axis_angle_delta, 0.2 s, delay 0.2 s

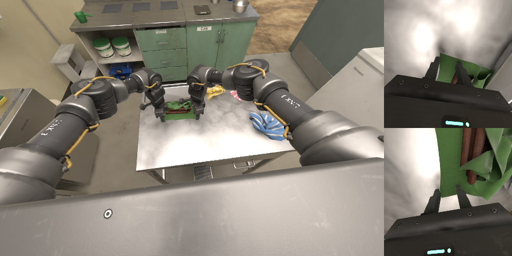R 591 -93 853, 0 1 -100, 99 16 0, 38. L 602 110 853, 1 0 -100, 100 -1 1, 38. Base. Head -7 60. Camera 114 -8 1535, 49 -6 -87, -12 -99 0

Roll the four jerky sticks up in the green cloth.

right position: 0.0 -0.1 -0.4; gripper: 3.0
left position: 0.1 0.0 -0.4; rotation: 0.36 0.89 0.29 0.1; gripper: 3.3
base: 0.0 0.0 0.0
